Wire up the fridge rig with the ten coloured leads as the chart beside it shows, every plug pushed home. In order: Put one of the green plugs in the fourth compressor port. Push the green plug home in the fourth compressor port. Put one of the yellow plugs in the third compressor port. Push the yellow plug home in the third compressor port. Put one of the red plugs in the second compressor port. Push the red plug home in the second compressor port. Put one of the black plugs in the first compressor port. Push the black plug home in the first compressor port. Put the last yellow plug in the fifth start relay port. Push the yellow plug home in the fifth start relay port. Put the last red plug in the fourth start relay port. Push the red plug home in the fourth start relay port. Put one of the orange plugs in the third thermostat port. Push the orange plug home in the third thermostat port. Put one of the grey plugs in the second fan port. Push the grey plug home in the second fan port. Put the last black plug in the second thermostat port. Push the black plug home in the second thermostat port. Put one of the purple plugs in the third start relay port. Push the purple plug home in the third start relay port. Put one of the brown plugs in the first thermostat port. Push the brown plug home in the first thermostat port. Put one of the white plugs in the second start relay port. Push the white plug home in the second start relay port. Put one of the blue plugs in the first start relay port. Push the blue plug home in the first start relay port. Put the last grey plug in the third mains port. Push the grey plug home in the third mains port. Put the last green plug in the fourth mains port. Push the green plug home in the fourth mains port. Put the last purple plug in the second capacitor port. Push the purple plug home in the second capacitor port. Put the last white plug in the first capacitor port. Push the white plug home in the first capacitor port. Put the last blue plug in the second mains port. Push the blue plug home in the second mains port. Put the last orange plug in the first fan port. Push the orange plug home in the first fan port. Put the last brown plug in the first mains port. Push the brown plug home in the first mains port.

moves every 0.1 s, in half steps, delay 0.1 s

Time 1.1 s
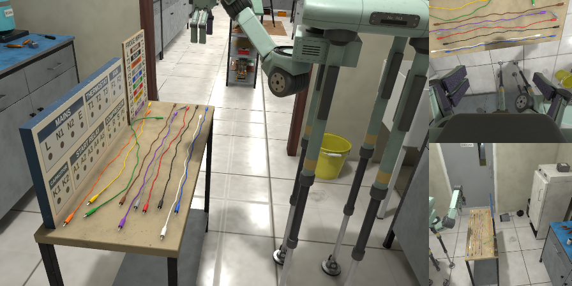C528 R496553530500600500524500597120e524536604

hold
B500502501
B501508505
B502516509
B502524513
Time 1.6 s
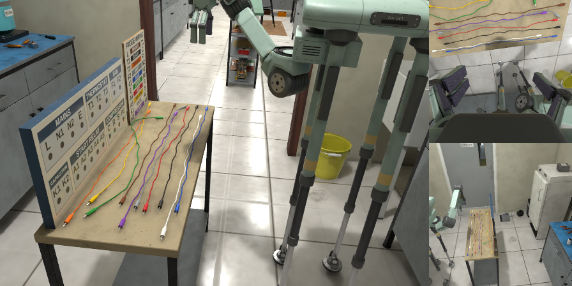C528 R495553528500600500523500597120e523536603

B502531516
B503535519
B503537521
B503537521
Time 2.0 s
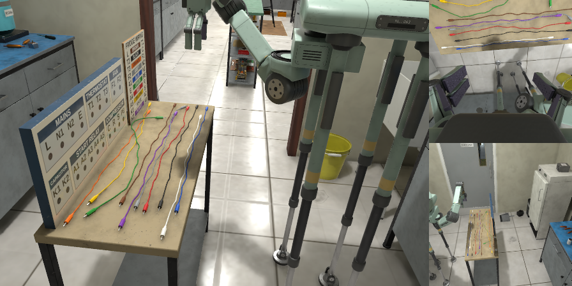C528 R491553507500600500518500598120e516536586

B503537520
B503534519
B502529516
B502523513
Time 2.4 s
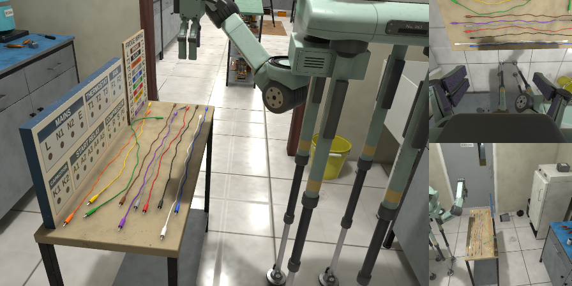C528 R489553484500600500512500599120e508536563

B501516509
B501507504
hold
hold
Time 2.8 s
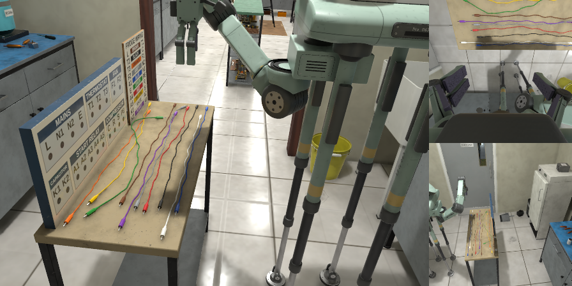C528 R488553476500600500510500599120e505536553

hold
hold
hold
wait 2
R501502494498500500500
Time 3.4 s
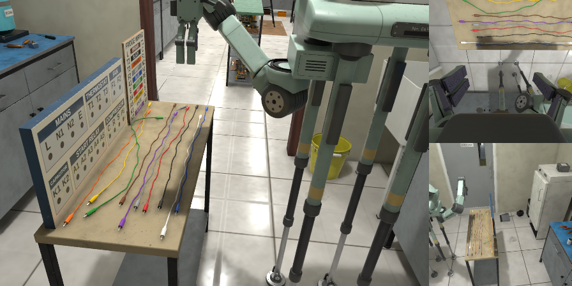C528 R488553476500600500510500599120e505536553

R503504485496502499500
R508508472491506496500
R513512456484508493500e497500497
R516514443480510492500e497500495
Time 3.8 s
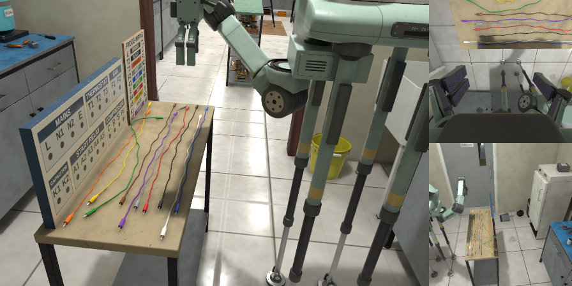C528 R489554473501600496512503599120e505536553

R520512432477512489500e492502492
R527512418474516485500e489502488
R533512409471520480500e489502488
R540508401468524476500e488504490
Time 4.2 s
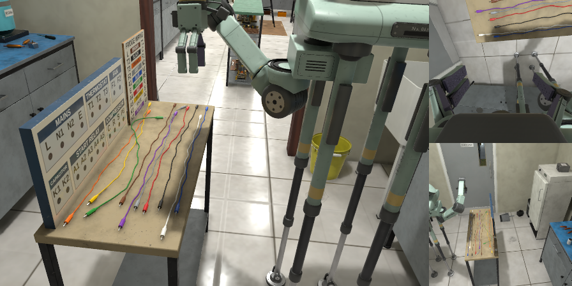C528 R493557458508598480522518596120e503536551

R545500396465526471500e485506489
R546494394464528465500e485508489
R550488393464532459500e485508487
R550480393467534452500e484508485
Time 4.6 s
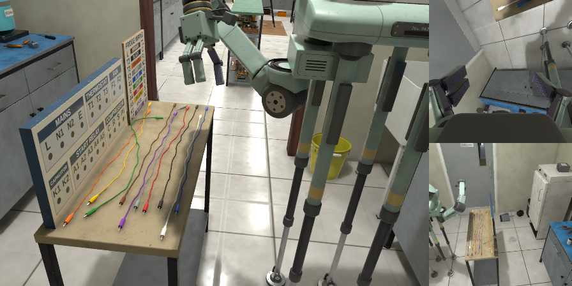C528 R502557435521586454545533583120e500536547

R548470393468536446500e484508485
R542466401469536443500e486508485
R536460404470538437500
R524456415474538436500
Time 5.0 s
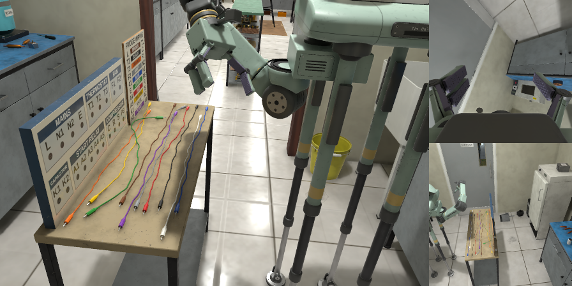C528 R512552412534562429576526559120e497537543

R514456421475538432500
R503458430479538431500
R493460438481536432500
R484466446482534434500
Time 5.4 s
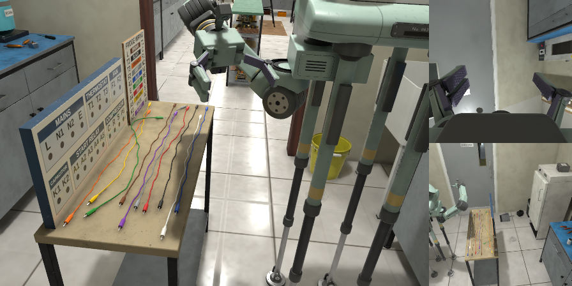C528 R515543395534530411594491533120e494538539

R476474456484532436500
R468480464484532438500
R465488471486528444500
R462492478488526447500
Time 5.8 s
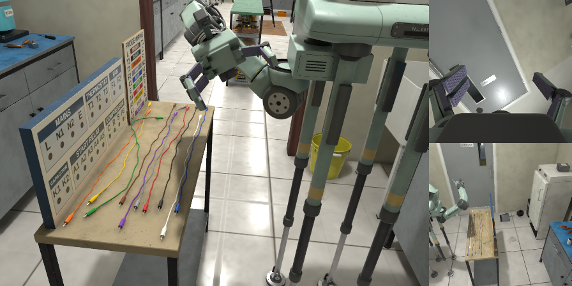C528 R510537385520505402586450514120e492539535

R464498483490524455500e493500487
R467500489490520461500e497498488
R472504492491516469500e496500491
R476504495494514475500e496502493
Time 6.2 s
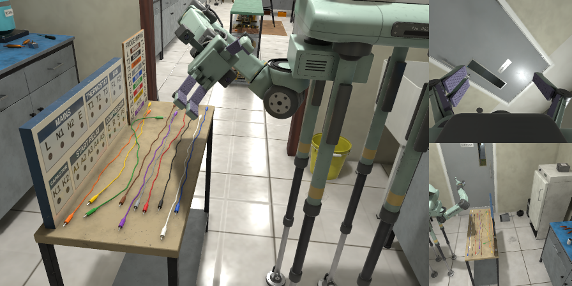C528 R502536381502493400565424507120e490540532

R481504498496512480500e499500494
R487504499497508488500
R494502499
hold
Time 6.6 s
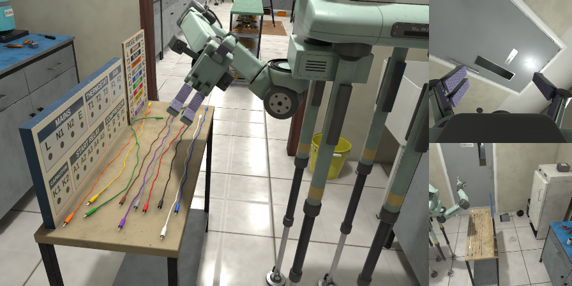C528 R498537380492489401553415505120e489540531

R500500500500500500500
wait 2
R480498500498506490460e494508499
R456498504497512478460e485522499
R437500503496516470460e477534499
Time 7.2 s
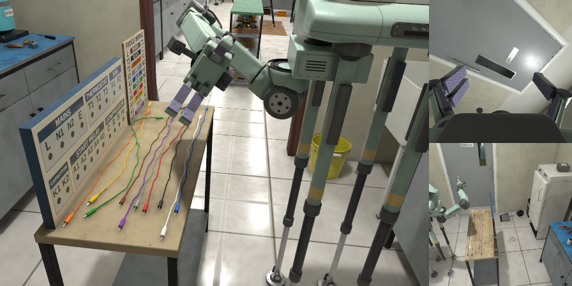C528 R496537380489489401550414504119e489541530

R424504506494520464460e472542496
R408510510495524456460e466558495
R397520514494528452460e461574490
R386534521494532446460e465574489
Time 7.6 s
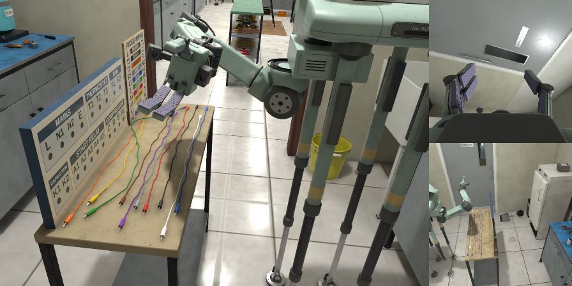C528 R480537382472490404526403503089e483550530

R383546526496534444460e478550494
R386556531496536444460e489528498
R391566536498536443460
R398576541500536443466
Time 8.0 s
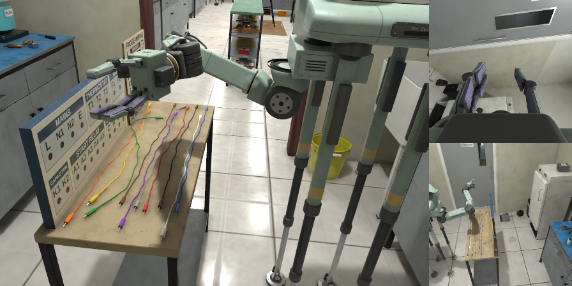C528 R455547388448503415485401506052e478562529

R405582543500538445500
R416590547503538446500e495514497
R425596551505536446500e496512499
R436598553505534446500e495514497
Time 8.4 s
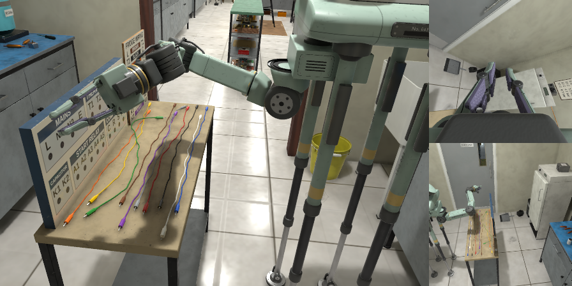C528 R434566398433528431448416516018e476567529

R448602554507534445500e495516495
R461602556510534445500e494516491
R469600556512534444500e494516489
R479598556513532446500e493520487
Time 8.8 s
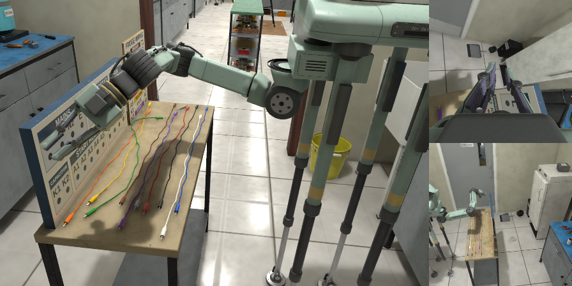C528 R422588410436559451424442530018e475571528

R490594555513530448500e493522485
R499584553516528450500e495516485
R507572550515524454500e495512485
R510560545515522458500
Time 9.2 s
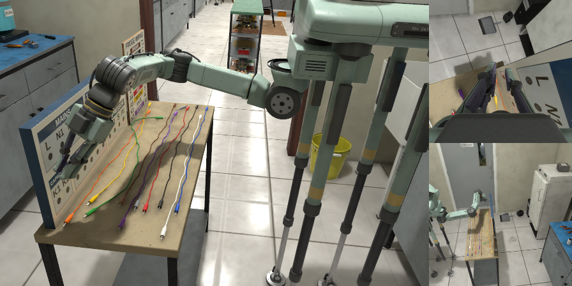C528 R420608422455584469415471545018e473575526

R510550539514518462500
R514540534513514466500
R513532530512512471500
R511524522509510477500e499494488
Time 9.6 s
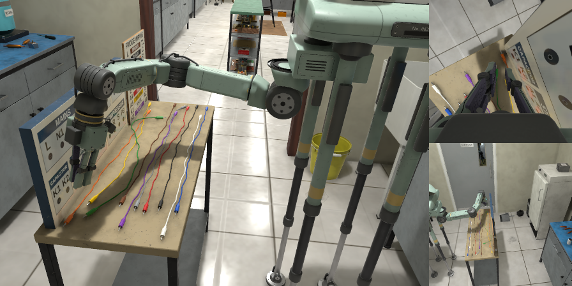C528 R423619431479596483417492555018e472578522

R510518516508508482500e503488493
R504506509
hold
R500500500500500500500
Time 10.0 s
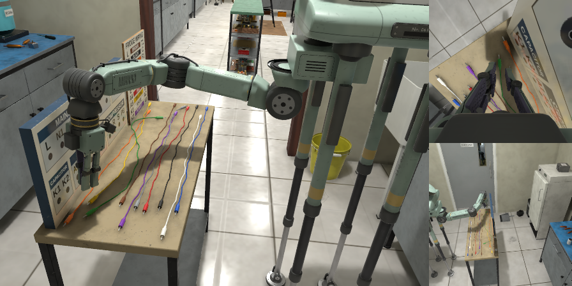C528 R425623435492599489419500559018e472577520

R500500500
R500502502
R504520507500498500500
R508540510500496500500
R511560512500492500500
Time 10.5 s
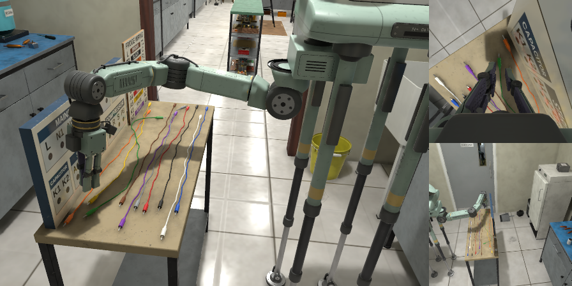C528 R425626436492599489419500558018e472578521

R510572510500490500500
R506568507500492500500e498532511
R502554502e499522504
R500540500500498500500e501514504
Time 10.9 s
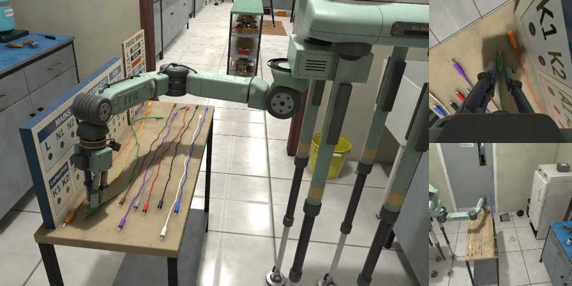C528 R427640438492599489415500553018e472586525

R500530500e500514502
R500514500
R500508500
hold
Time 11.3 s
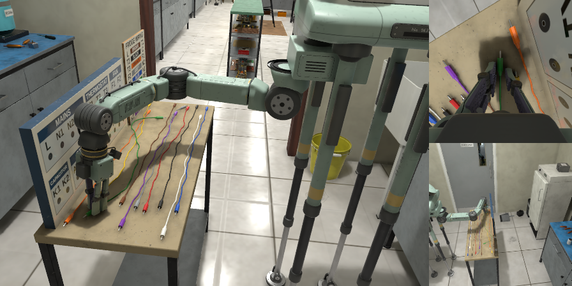C528 R427646438493599488415500553018e472589526

hold
R500504500500500500482
hold
hold
R498504500
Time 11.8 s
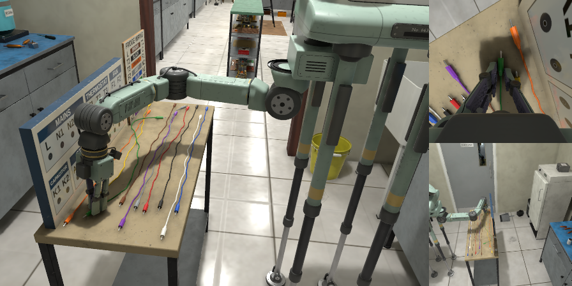C528 R427646438493599488415500553011e472589526

hold
hold
hold
hold
R502484502
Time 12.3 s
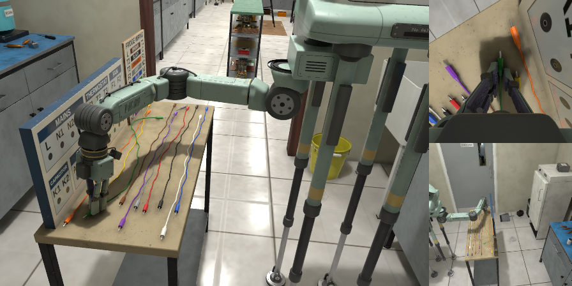C528 R427646438493599488415500553010e472589526

R506460501
R513432505500504500500
R519416512500510500500e505456511
R524400524500514500500e509446521
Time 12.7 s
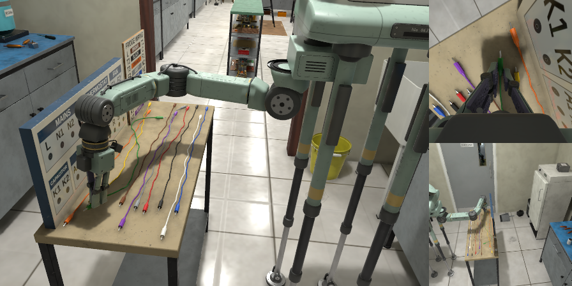C528 R429638438492599488416500554010e472586526

R529394530500516498500e514442528
R531394540500520500500e520440535
R533396546500522500500e522442534
R533400556502524498500e525450542
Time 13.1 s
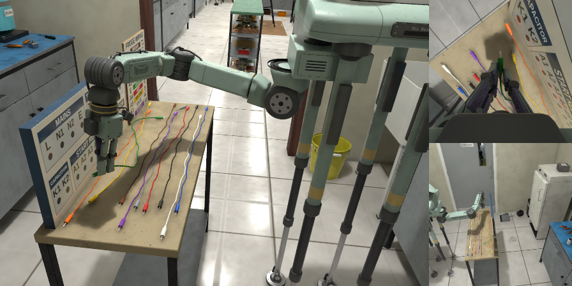C528 R435615445490599489423500564010e476573533

R532406571502524498500e531452550
R529422586500524500500e539460565
R526440599500526500500e545472574
R520458610500526498500e550482579
